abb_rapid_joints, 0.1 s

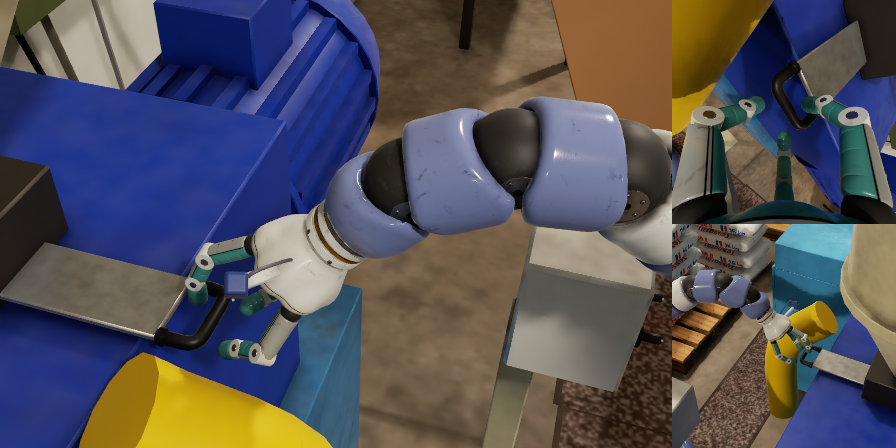R joints -72 22 5 15 -3 -28 76, 537 672 1371, 39 54 -75, 92 -29 27, 49, tips 0 -33 146, 27 15 147, -28 17 146. Torso joints 895. Camera 45 801 1935, 67 -33 -67, -45 -89 -1
MoveAbsJ [-72.5,21.8,4.8,15.1,-3.5,-28.3,76.4], vmax, fine, tool0;
g_MoveTo 48.8;
Set_thumb [0.0,-33.2,146.3];
Set_index [27.3,15.5,146.8];
Set_middle [-28.1,16.5,146.3];
Set_torso [895.0];

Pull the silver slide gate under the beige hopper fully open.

MoveAbsJ [-72.4,22.2,4.6,13.6,-3.7,-26.7,76.6], vmax, fine, tool0;
g_MoveTo 40.4;
Set_thumb [0.0,-29.2,146.3];
Set_index [22.3,12.5,146.8];
Set_middle [-24.2,14.5,146.3];
